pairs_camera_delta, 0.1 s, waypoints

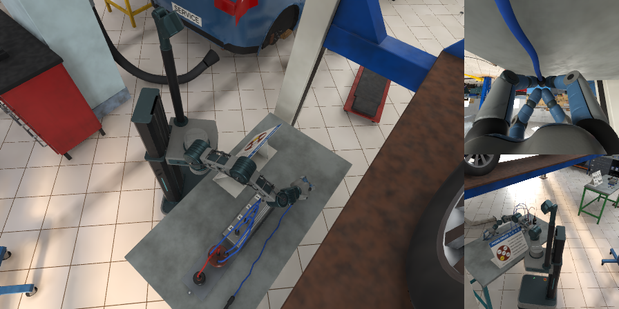R 421 173 1431, 59 -9 80, -8 -100 -5, 11, tips 0 -21 155, 20 0 156, 0 9 151, -9 0 151. Base. Camera 1363, 4 -51 -86

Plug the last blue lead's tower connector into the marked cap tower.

position x=+22 y=-63 z=-89 rotation rx=+0.0 ry=+0.0 rz=-0.1 grip=-11 thumb thumb_x=+0 thumb_y=+10 thumb_z=-4 index index_x=-16 index_y=-1 index_z=-8 middle middle_x=+0 middle_y=-4 middle_z=-3 ring ring_x=+4 ring_y=+0 ring_z=-3 | base forward=+1 left=+0 turn_left=+0.0
